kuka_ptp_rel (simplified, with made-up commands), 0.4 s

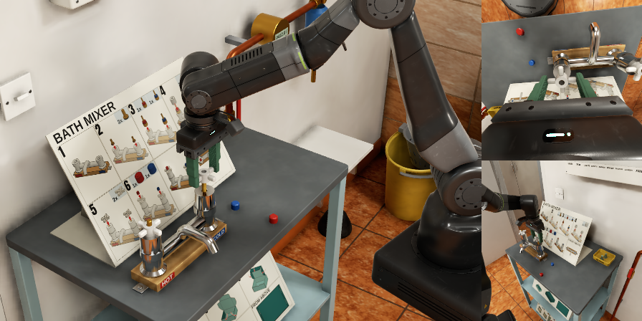R joints -46 35 79 0 66 36, 462 329 157, 0 0 -100, -18 98 0, 57. Torso joints 470. Base. Camera -501 1161 1046, 59 -58 -56, -70 -72 0

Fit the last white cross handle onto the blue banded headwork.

PTP_REL {A1 -0.02, A2 1.42, A3 1.22, A4 0.00, A5 -2.63, A6 0.01}
GRIP(47.1)
